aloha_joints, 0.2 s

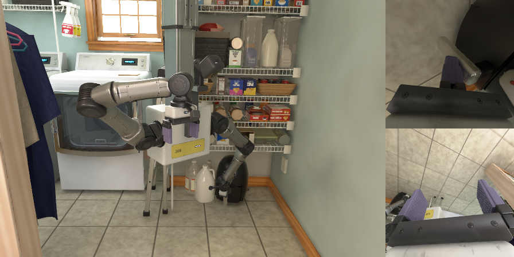R joints 148 48 -121 100 -52 100 -136, 441 -293 919, 0 0 -100, 0 -100 0, 94. L joints -13 59 -99 76 -1 -42 132, -175 543 134, -27 42 -87, -46 74 50, 0. Torso joints 19. Base. Camera 1162 -793 1201, -76 58 -28, 60 80 2
[-0.224, 1.025, -1.721, 1.333, -0.026, -0.738, 2.308, 0.00, 2.589, 0.841, -2.119, 1.740, -0.912, 1.738, -2.371, 1.00, 0.019, 0.000, 0.000, 0.000]

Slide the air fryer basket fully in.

[-0.245, 1.028, -1.714, 1.295, -0.046, -0.704, 2.326, 0.00, 2.589, 0.841, -2.118, 1.741, -0.911, 1.738, -2.370, 1.00, 0.019, 0.000, 0.000, 0.000]
